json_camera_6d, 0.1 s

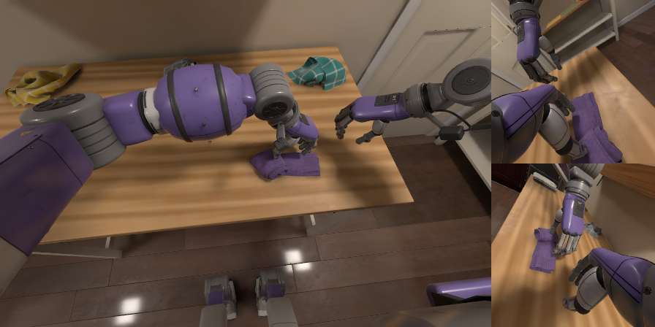R 267 -69 511, 0 46 89, -89 -40 20, 29, tips 15 25 124, 21 69 125, 4 69 125, -12 70 121. L 117 -29 521, -13 48 87, -95 19 -25, 63, tips 15 -8 125, 21 -86 125, 4 -86 125, -13 -87 122. Base. Head -6 63. Camera 1301, 0 -45 -89
{"right": {"position": [0.267, -0.069, 0.511], "rotation": [-0.450, 0.793, -0.410, -0.893, -0.401, 0.204], "gripper": 0.029, "thumb": [0.015, 0.025, 0.124], "index": [0.021, 0.069, 0.125], "middle": [0.004, 0.069, 0.125], "ring": [-0.012, 0.070, 0.121]}, "left": {"position": [0.117, -0.029, 0.521], "rotation": [0.284, 0.855, -0.434, -0.950, 0.188, -0.251], "gripper": 0.063, "thumb": [0.015, -0.008, 0.125], "index": [0.021, -0.086, 0.125], "middle": [0.004, -0.086, 0.125], "ring": [-0.013, -0.087, 0.122]}, "base": [0.000, 0.000, 0.000], "head": [-0.098, 1.100]}

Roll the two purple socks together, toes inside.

{"right": {"position": [0.268, -0.069, 0.511], "rotation": [-0.450, 0.793, -0.410, -0.893, -0.400, 0.204], "gripper": 0.029, "thumb": [0.015, 0.025, 0.124], "index": [0.021, 0.069, 0.125], "middle": [0.004, 0.070, 0.125], "ring": [-0.012, 0.070, 0.121]}, "left": {"position": [0.119, -0.035, 0.511], "rotation": [0.284, 0.857, -0.430, -0.958, 0.240, -0.154], "gripper": 0.064, "thumb": [0.015, -0.007, 0.125], "index": [0.021, -0.086, 0.125], "middle": [0.004, -0.087, 0.125], "ring": [-0.013, -0.087, 0.121]}, "base": [0.000, 0.000, 0.000], "head": [-0.098, 1.098]}
